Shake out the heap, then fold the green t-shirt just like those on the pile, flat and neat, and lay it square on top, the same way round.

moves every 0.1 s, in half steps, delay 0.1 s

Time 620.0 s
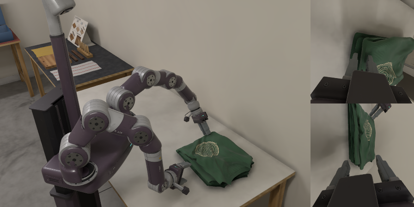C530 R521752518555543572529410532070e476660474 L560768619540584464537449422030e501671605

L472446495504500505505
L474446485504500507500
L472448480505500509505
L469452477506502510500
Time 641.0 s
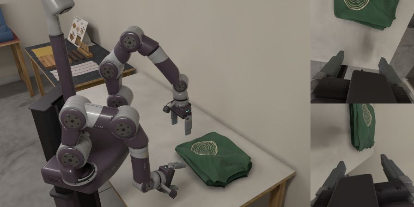C530 R512739498561550561535413535094e467642462 L518707541500600500553500415094e471600549

hold
hold
hold
hold
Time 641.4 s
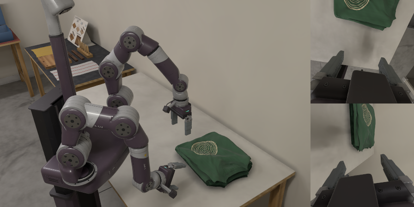C530 R512739498561550561535413535094e467642462 L518707541500600500553500415094e471600549

done
